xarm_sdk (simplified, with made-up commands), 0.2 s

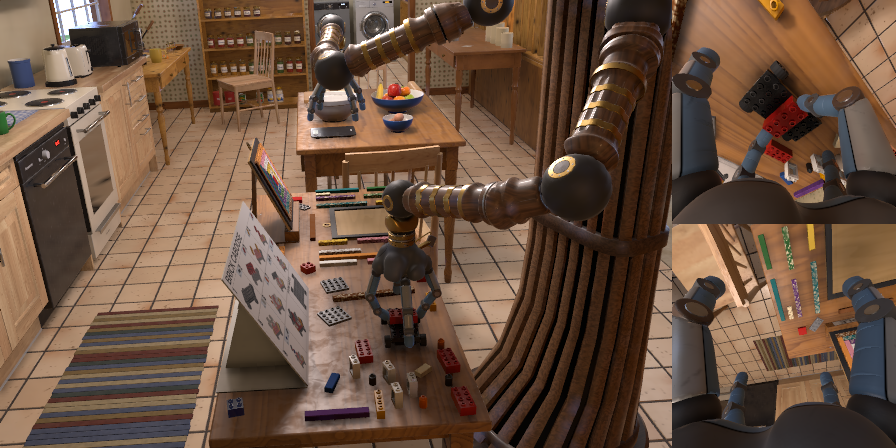R 259 -852 1074, 0 0 -100, 98 18 0, 195, tips 0 -110 179, 109 0 179, 0 109 179, -109 0 179. L 515 70 818, -1 1 -100, -92 39 1, 57, tips 0 39 177, 116 0 177, 0 -38 177, -116 0 177. Base. Camera 1150 1199 1598, -36 -85 -39, -91 41 -4
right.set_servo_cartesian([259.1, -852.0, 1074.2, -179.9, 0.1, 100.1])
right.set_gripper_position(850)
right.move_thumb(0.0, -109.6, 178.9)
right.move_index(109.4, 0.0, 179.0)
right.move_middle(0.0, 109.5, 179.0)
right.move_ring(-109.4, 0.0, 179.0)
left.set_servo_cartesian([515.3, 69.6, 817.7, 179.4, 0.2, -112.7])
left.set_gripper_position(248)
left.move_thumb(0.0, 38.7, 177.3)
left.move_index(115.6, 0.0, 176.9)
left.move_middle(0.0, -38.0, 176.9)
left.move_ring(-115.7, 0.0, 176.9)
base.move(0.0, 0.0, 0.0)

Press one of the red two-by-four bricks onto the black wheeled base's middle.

right.set_servo_cartesian([259.4, -852.0, 1074.3, -179.9, 0.1, 100.1])
right.move_middle(0.0, 109.4, 179.0)
left.set_servo_cartesian([515.8, 69.4, 816.5, 179.5, 0.2, -112.6])
left.set_gripper_position(185)
left.move_thumb(0.0, 19.4, 168.3)
left.move_index(115.3, 0.0, 177.1)
left.move_middle(0.0, -8.4, 163.2)
base.move(-0.1, -0.1, 0.0)
